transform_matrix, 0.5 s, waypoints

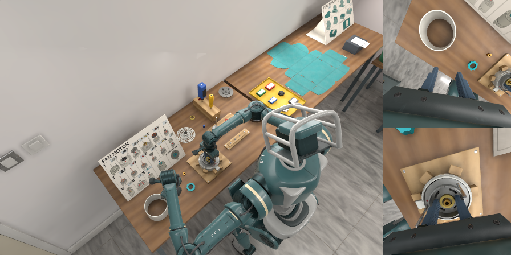R 402 103 833, -1 0 -100, 100 -1 -1, 37. L 320 414 961, 0 0 -100, 39 -92 0, 43. Base. Camera -100 600 2147, 46 -35 -82, -66 -75 -4
right matrix: 0.015 1.000 -0.012 0.402 1.000 -0.015 0.004 0.103 0.003 -0.012 -1.000 0.833; gripper: 0.037
left matrix: 0.922 0.388 -0.002 0.320 0.388 -0.922 0.001 0.414 -0.001 -0.002 -1.000 0.961; gripper: 0.043
base: 0.000 0.000 0.000

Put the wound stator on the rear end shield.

right matrix: 0.015 1.000 -0.012 0.402 1.000 -0.015 0.004 0.100 0.004 -0.012 -1.000 0.897; gripper: 0.077
